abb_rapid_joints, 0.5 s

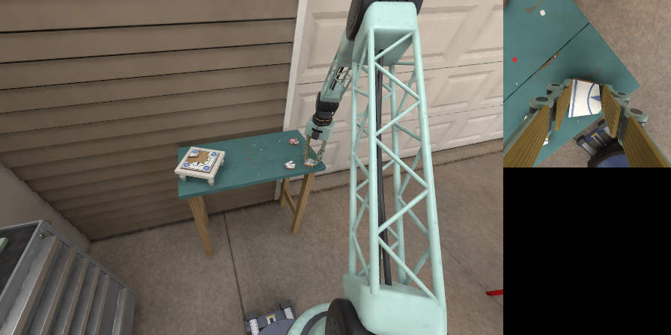R joints 24 55 91 0 34 24, 814 -356 33, 0 0 -100, -75 -66 0, 47. Torso joints 166. Camera 60 188 800, 70 -18 -69, -26 -97 0
MoveAbsJ [24.5,54.6,90.8,0.0,34.5,23.9], vmax, fine, tool0;
g_MoveTo 47.3;
Set_torso [166.3];

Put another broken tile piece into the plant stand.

MoveAbsJ [18.1,50.2,93.1,0.0,36.5,37.8], vmax, fine, tool0;
g_MoveTo 37.8;
